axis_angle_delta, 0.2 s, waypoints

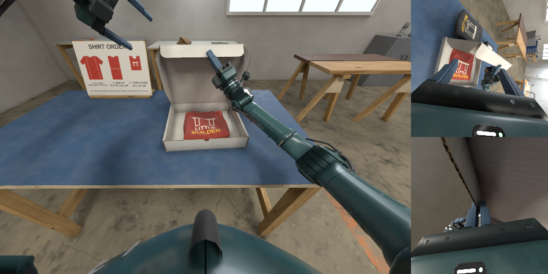R 684 -15 309, 52 57 64, 75 6 -66, 6. L 611 199 385, 61 -50 -62, 5 -75 65, 93. Base. Head 0 42. Camera 113 0 423, 74 0 -67, 0 -100 0

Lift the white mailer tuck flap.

right position: 0.1 -0.1 -0.1; rotation: 0.11 -0.99 0.05 0.3; gripper: 0.6
left position: 0.0 0.0 0.0
base: 0.0 0.0 0.0
